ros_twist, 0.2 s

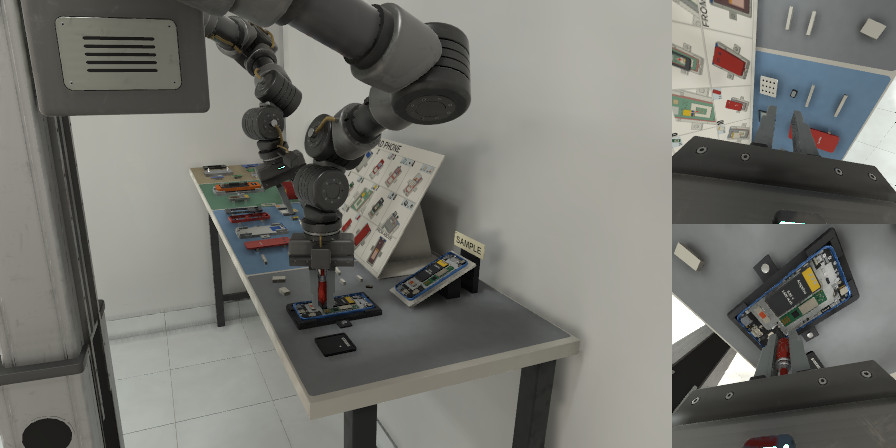R 314 18 42, 0 0 -100, 95 -31 0, 15. L 338 348 133, 35 5 -94, -94 1 -35, 22. Base. Camera 106 -773 430, 27 92 -29, 96 -28 0

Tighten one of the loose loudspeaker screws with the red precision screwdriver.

right_twist: {linear: {x: 0.000, y: 0.002, z: -0.002}, angular: {x: -0.01, y: 0.00, z: 0.23}}
right_gripper: {position: 0.000}
left_twist: {linear: {x: 0.000, y: 0.000, z: 0.000}, angular: {x: 0.00, y: 0.00, z: 0.00}}
left_gripper: {position: 0.022}
cmd_vel: {linear: {x: 0.000, y: 0.000}, angular: {z: 0.00}}
